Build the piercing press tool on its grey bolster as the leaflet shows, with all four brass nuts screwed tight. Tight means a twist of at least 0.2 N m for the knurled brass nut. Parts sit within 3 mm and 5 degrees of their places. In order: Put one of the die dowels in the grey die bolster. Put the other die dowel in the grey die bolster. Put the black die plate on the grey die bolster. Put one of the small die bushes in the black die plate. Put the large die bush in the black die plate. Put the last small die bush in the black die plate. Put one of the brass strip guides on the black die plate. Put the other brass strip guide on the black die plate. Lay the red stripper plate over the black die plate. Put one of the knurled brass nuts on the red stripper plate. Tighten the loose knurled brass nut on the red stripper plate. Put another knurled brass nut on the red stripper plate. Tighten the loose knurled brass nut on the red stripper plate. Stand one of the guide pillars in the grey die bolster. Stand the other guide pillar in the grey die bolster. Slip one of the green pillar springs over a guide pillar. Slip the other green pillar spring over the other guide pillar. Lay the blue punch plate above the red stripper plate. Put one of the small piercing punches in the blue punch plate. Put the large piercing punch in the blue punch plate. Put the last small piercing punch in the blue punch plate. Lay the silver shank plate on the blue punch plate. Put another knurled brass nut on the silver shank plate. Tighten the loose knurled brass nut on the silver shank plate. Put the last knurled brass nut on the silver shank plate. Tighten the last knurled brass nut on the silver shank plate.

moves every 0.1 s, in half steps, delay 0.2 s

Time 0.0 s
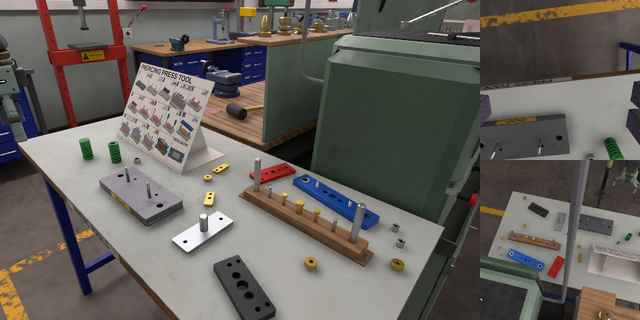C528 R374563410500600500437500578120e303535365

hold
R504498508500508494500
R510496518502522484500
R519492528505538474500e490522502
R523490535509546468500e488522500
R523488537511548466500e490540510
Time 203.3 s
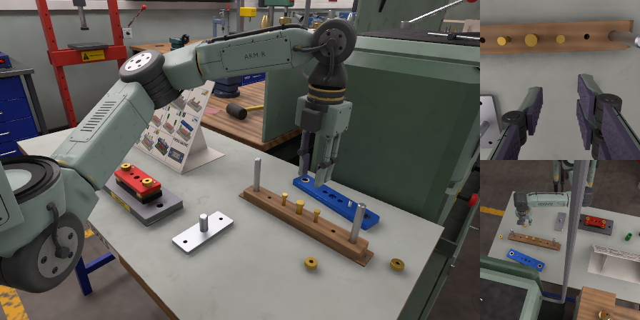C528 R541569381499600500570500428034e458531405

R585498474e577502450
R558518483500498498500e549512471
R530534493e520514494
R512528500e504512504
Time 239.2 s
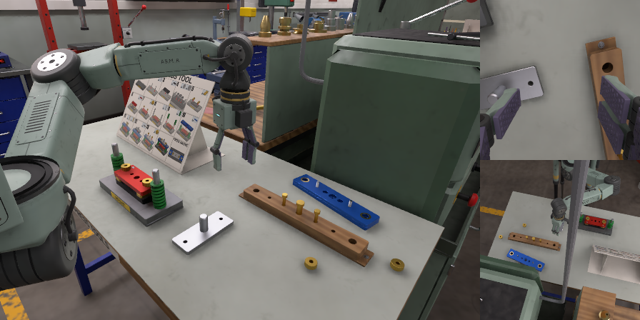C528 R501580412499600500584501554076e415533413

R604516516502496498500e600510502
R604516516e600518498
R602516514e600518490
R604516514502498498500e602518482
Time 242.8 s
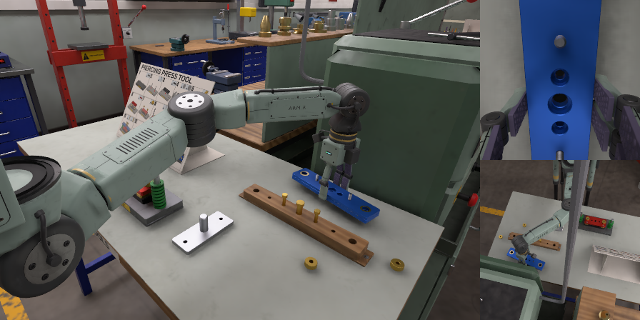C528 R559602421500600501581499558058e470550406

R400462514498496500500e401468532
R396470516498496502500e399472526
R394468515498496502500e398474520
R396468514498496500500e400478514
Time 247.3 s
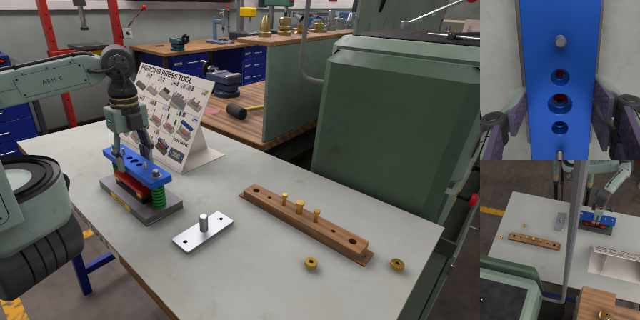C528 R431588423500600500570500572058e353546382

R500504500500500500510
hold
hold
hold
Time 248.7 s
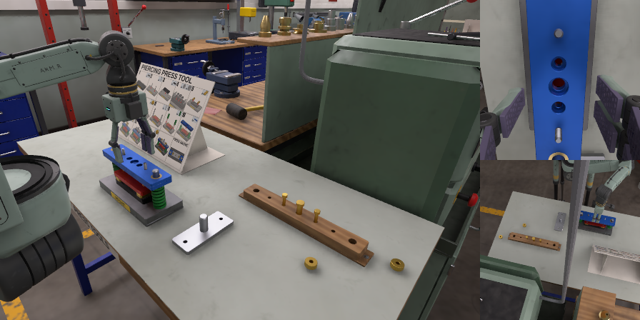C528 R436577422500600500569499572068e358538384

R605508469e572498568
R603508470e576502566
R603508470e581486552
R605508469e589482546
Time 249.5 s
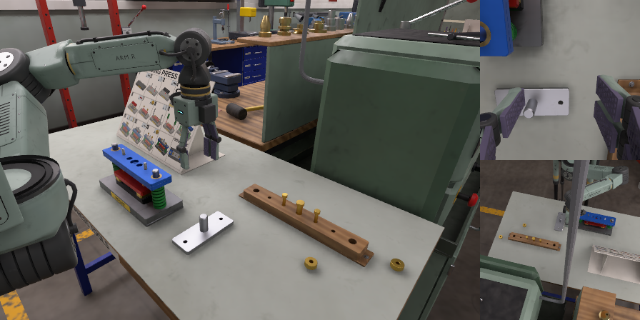C528 R480577409500600500570500572068e394533408

R603506470e607520531
R601510472e604512520
R605508469e606498505
R605508469e604494496
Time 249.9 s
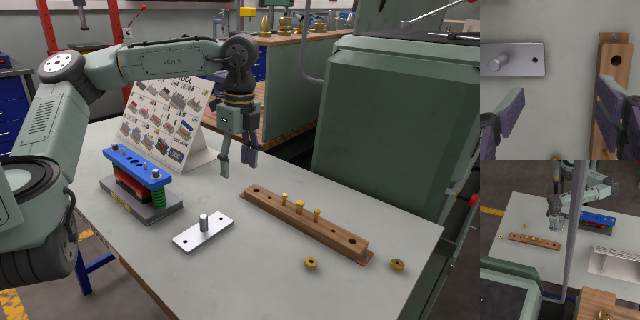C528 R503579402500600500570500572068e418535414

R605508471e604496490
R605508471e604500484
R601512472e598506480
R595520474e591512478
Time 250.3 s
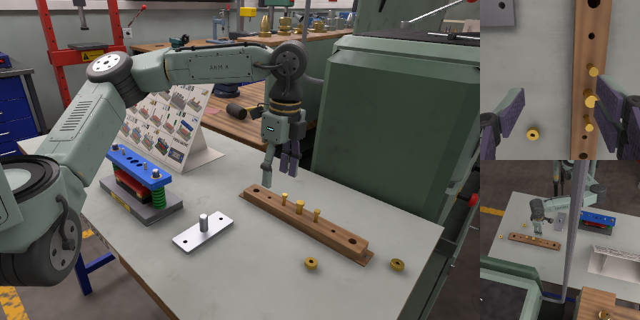C528 R526581396499600500569501572068e442534412

R566534482e560518487
R530542493e524520499
R510528500e506512504
R502510502
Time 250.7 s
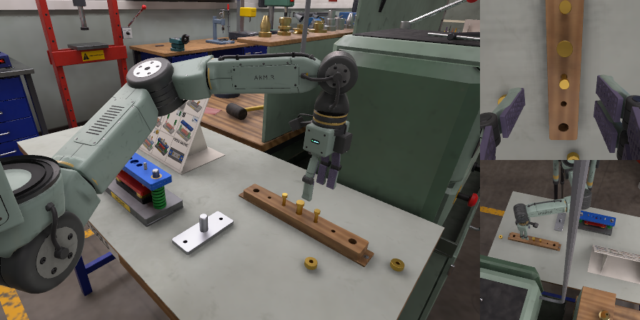C528 R543587391499600500570501572068e456537409

hold
hold
R498518500500500500462
R498538500
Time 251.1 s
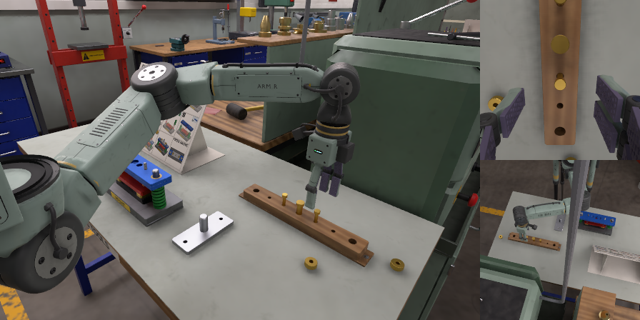C528 R544589391500600500570500572068e456538409

R500544500
R500536500
R500520500
hold
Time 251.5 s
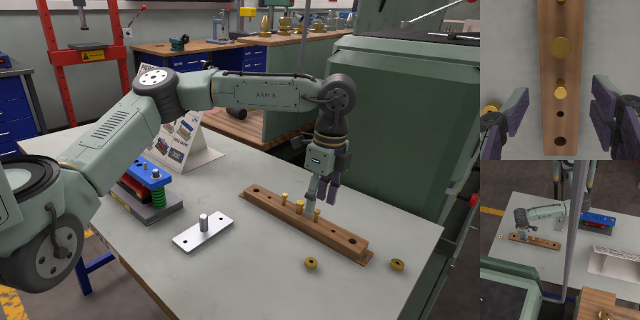C528 R544596391500600500570500572052e456542411

hold
hold
R500500500500500500470
hold
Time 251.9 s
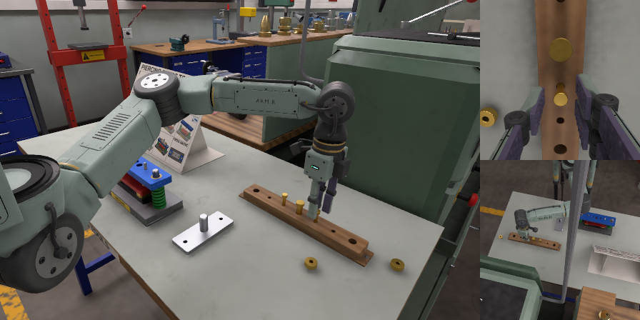C528 R544598391500600500570500572030e456543411

hold
hold
hold
hold
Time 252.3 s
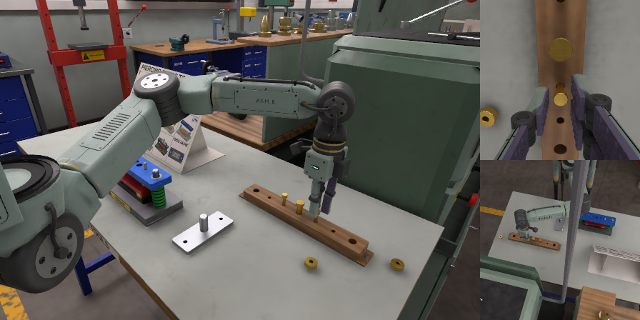C528 R544598391500600500570500572013e456543411

hold
hold
R500494500
R500470500e500480492
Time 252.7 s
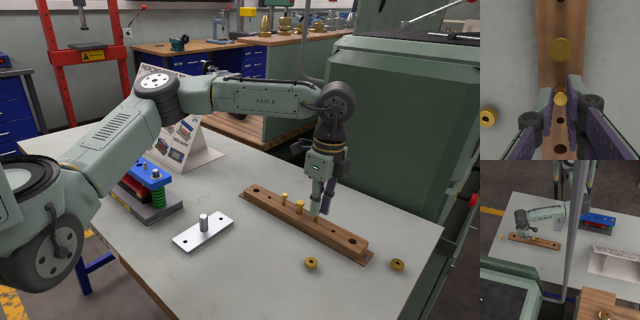C528 R544598391500600500570500572012e456543411

R498442500e496468488
R482424504e484466492
R460420513e462464499
R432442522e436472510
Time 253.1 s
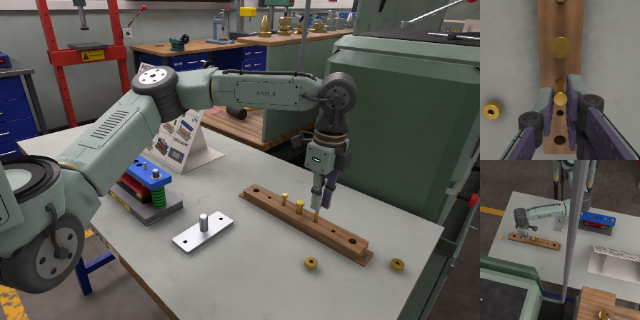C528 R543589391500600500570500572012e454537409

R411470528e414484516
R401484532e402494518
R397484532e400498514
R397484532e400500508
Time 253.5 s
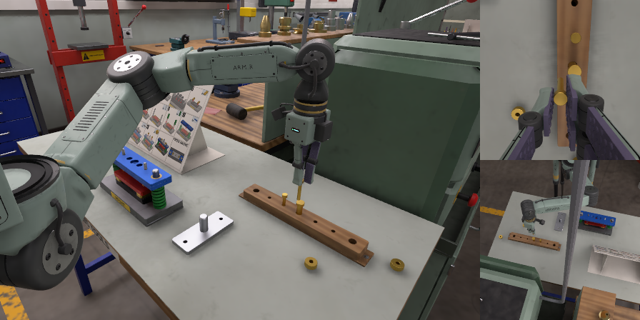C528 R527579396501600501569499572012e436533412

R399486530e402502502
R399486532e402506496
R399486532e404510492
R397486532e406514488
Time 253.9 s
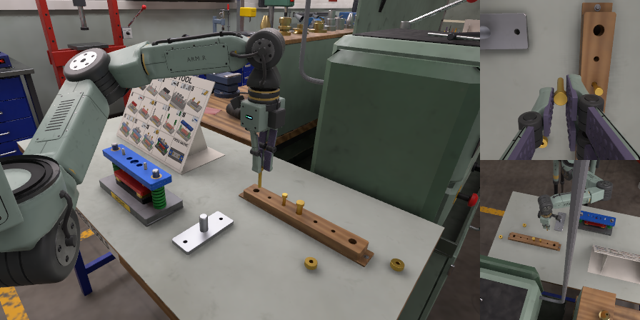C528 R505575403501600501570499572012e414533413

R397484532e408514482
R397484532e409516478
R397486532e413518474
R399486532e415516468
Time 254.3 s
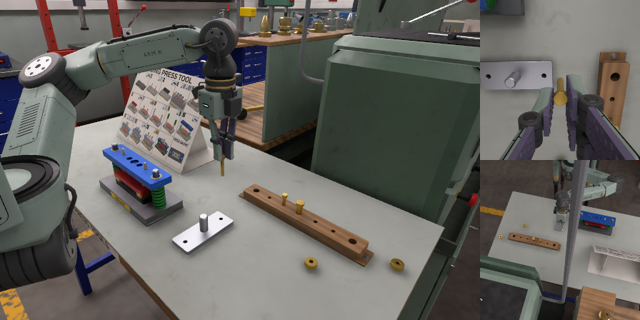C528 R483571410501600501570499572012e393537409

R399484532e415494450
R399484532e419492444
R397484532e425492440
R397486532e430492438
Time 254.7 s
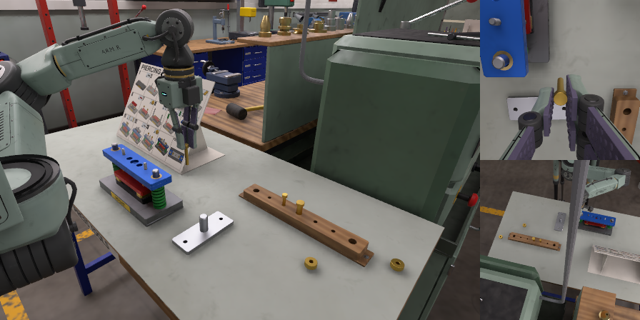C528 R461568417500600500570499572012e375537399

R399486530e441498443
R401488530e446492437
R409498530e455494443
R434518522
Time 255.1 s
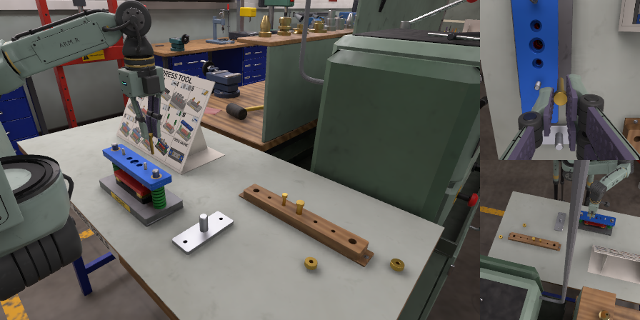C528 R438565424501600500570499572012e361536386

R466536511
R488530504
hold
hold
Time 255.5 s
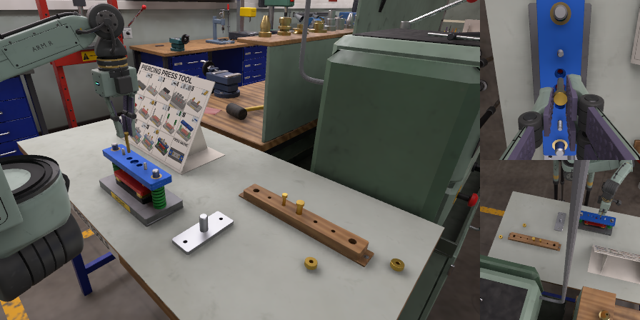C528 R426569427500600500570500572012e355540381

hold
R502510502
R502518500
R502520500
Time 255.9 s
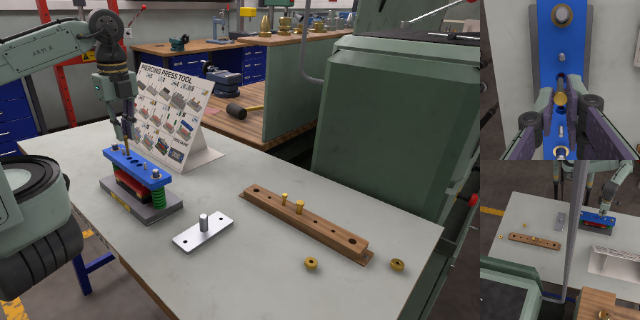C528 R426570427500600500570500572012e355540382

R500516500500500502500
R500514500e498500498
R500510500e498498496
hold
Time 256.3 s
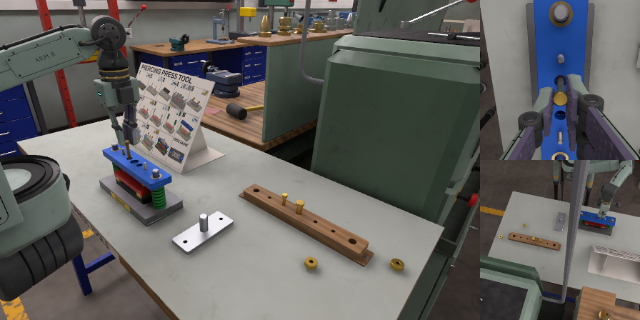C528 R426574427499600500570500572012e355542382

hold
hold
R500516500e498490490
R500530500e494482480
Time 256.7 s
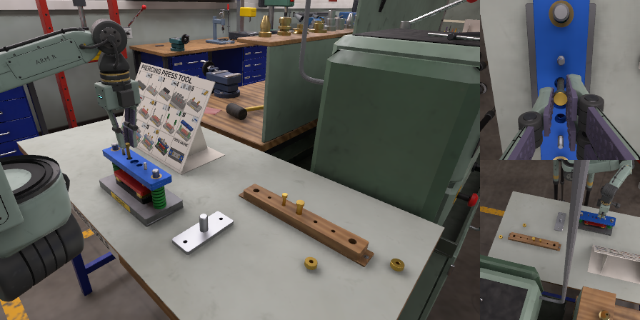C528 R426575427499600500570500572012e354542381

R500532500e494492486
R500530500e494508496
R500524500e494512500
R500518500e496508500
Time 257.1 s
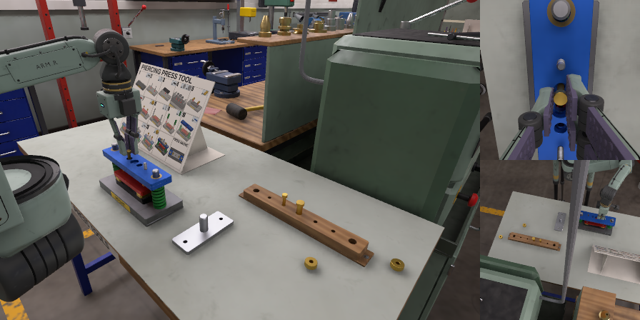C528 R426581427499600500570501572012e353540379

hold
R500502500
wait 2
R500502500500500500510
hold
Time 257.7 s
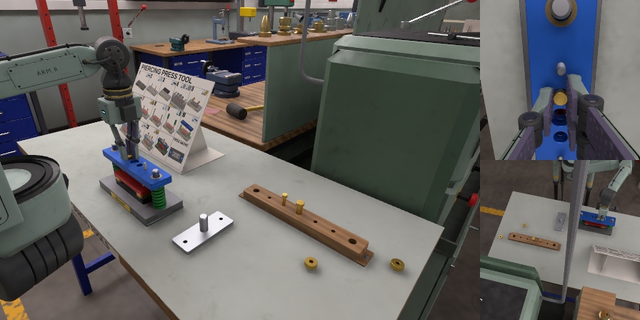C528 R426584427499600500570500572012e353542379

hold
hold
hold
hold
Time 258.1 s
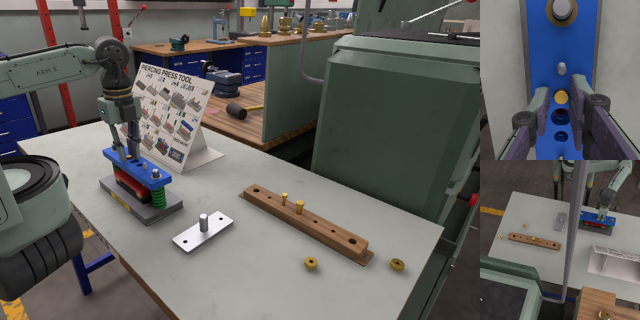C528 R426584427500600500570500572021e353542379

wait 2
R500502500500500500490
R500502500500500500490
R500502500500500500480
R500502500
hold
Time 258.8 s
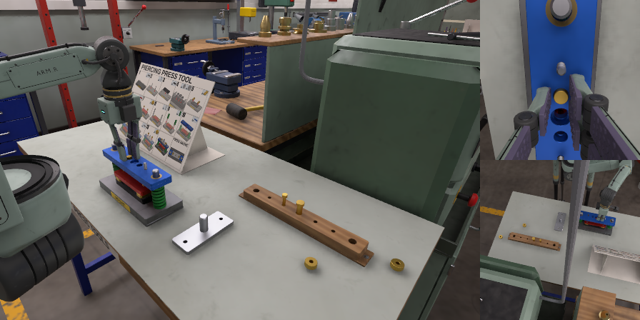C528 R426584427500600500570500572013e353542379

hold
hold
hold
R500482500
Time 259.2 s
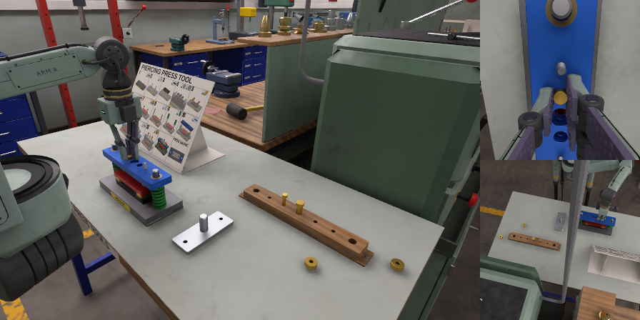C528 R426584427500600500570500572011e353542379

R500464500
R502454500e508478498
R502456500e508476496
R500456500e508480498
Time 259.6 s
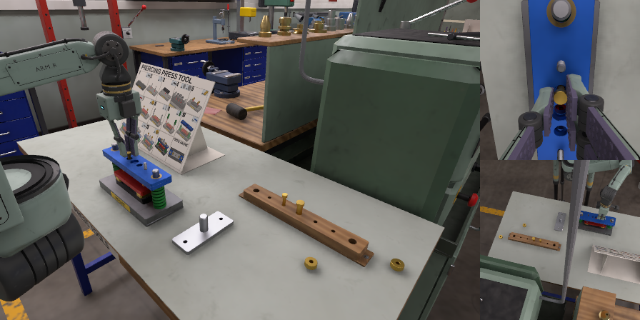C528 R426579427499600500570500572011e354539379

R500460500500500498500e506484498
R500476500
hold
hold
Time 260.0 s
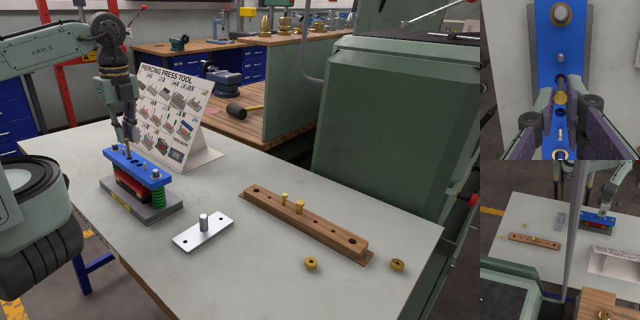C528 R426570427500600500570500572011e355535378

R500500500
hold
R500504500
R500514500500500502500
R500520500
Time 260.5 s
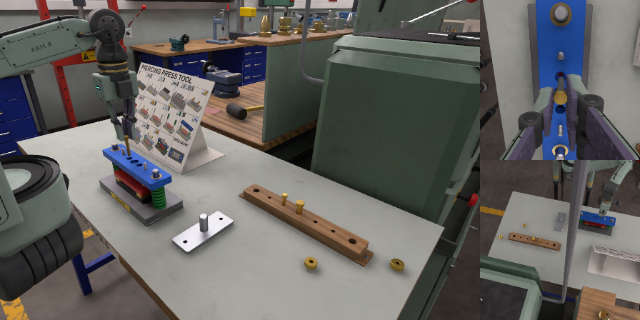C528 R427570427500600500570500572011e355535379

R500518500500500502500
R500516500
R500512500
R500508500
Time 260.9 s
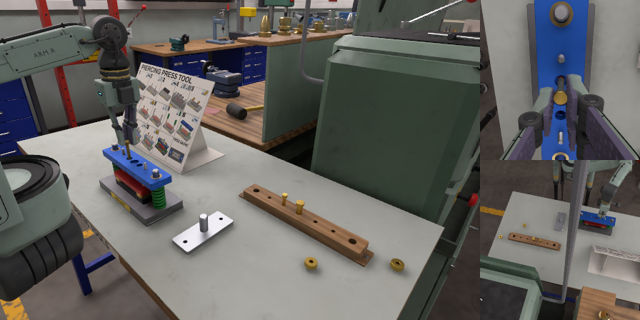C528 R427574427499600500570501572011e355537379

hold
hold
hold
R500514500e500500498
R500530500500500502500
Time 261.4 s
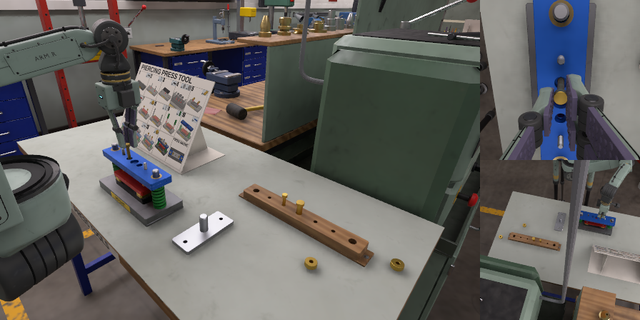C528 R427575427499600500570501572011e355538379

R500534500
R500530500
R500524500
R500518500
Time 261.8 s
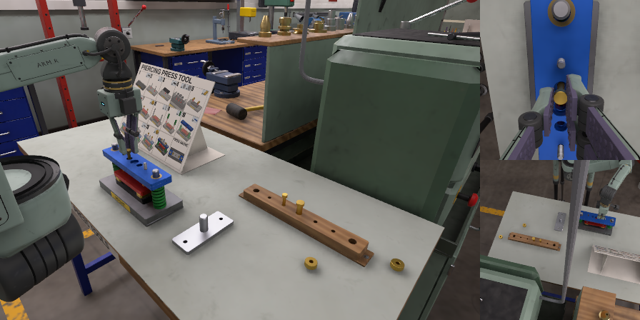C528 R427581427498600500570501572011e354540380

hold
R500502500
hold
hold
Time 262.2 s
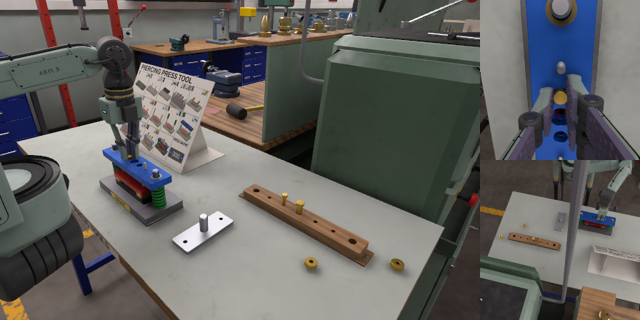C528 R427584427498600500570501572011e353541380

R500502500500500500511
hold
hold
hold
hold
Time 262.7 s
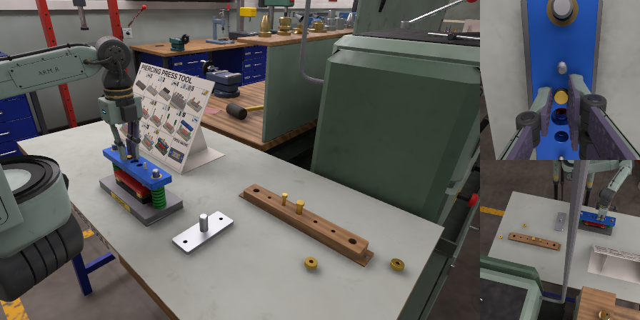C528 R426583427498600500570501572021e353542380

hold
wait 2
R516482502e516478508
R536464501
R568472500
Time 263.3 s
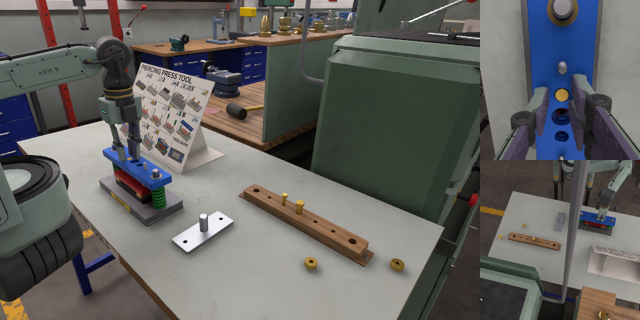C528 R427583427498600500570501572022e354540380

R596494502e563472557
R610504501e572492570
R612504499e578510578
R612504497e582504568
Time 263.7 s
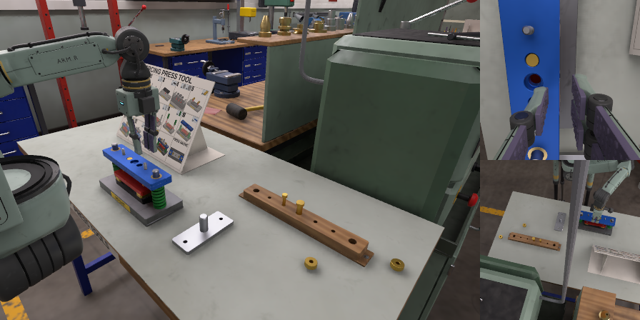C528 R443579428498600500570502572023e367535392

R610504495e583490552
R610504489e585484542
R610504483e585486536
R609504477502500496500e589506540
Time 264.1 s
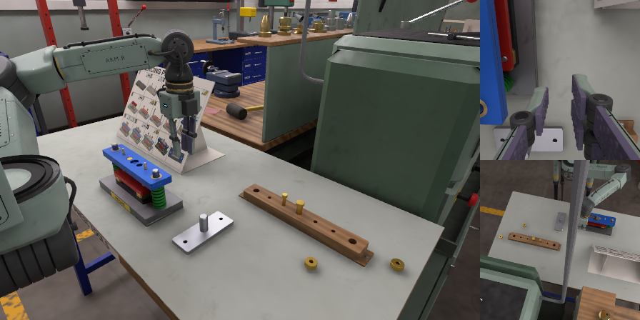C528 R468580427497600500570502572023e386534405

R605504473e591520540
R605504465e595512532
R605504459e594496518
R601502454500500498500e590492508
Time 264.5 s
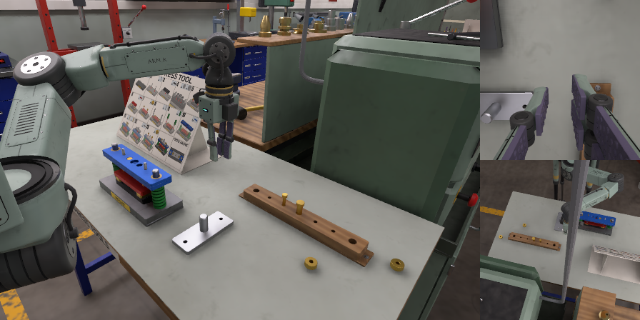C528 R492580422498600500570501572023e407535413

R595502450e588492502
R597504448e590494498
R597506446e594512500
R593508448e594526500
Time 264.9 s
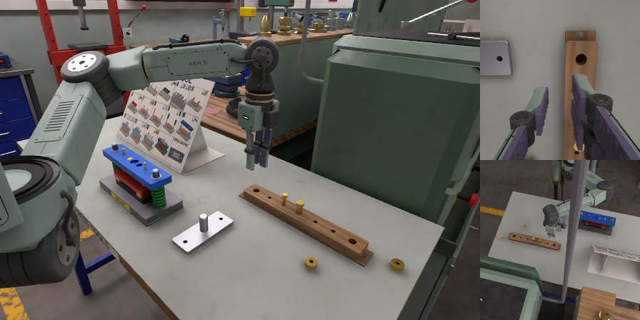C528 R514581411499600500569501572023e428533413

R587516450500500496500
R559532467
R528542483
R510530496
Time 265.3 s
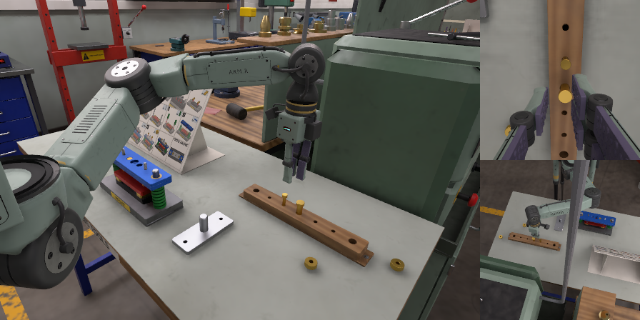C528 R533584400500600500570500572023e446538413

hold
R500500500500500500500
hold
R500504500500500500514
